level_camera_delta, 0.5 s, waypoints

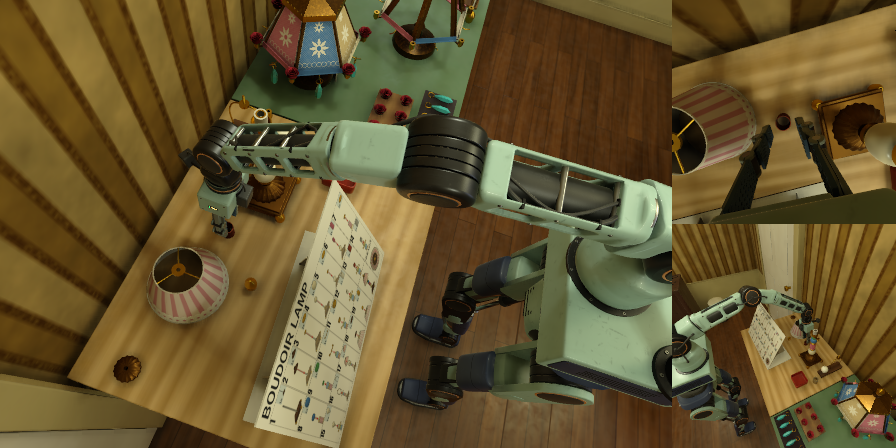R -143 857 399, -9 100 3, 30 0 95, 42. Base. Camera 929, 10 90 42, 99 -11 0

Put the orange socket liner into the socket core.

R496535499
